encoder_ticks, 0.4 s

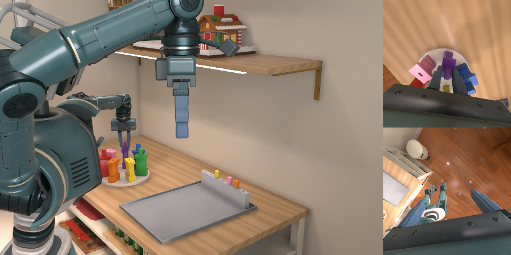R joints -16 145 44 78 -39 110 -153, 388 -283 540, 0 0 -100, 0 -100 0, 110. L joints 92 109 -102 48 -84 82 31, 97 798 129, 0 0 -100, 100 3 0, 24. Torso joints 468. Base. Camera 402 -987 737, 0 96 -28, 100 -1 -1
1864,3693,2546,2931,1600,3303,307,110,3093,3284,887,2597,1096,2982,2402,24,468,0,0,2048

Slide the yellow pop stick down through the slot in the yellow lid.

1863,3690,2545,2937,1599,3299,309,110,3077,3293,1046,2636,1005,3093,2440,24,470,0,0,2048
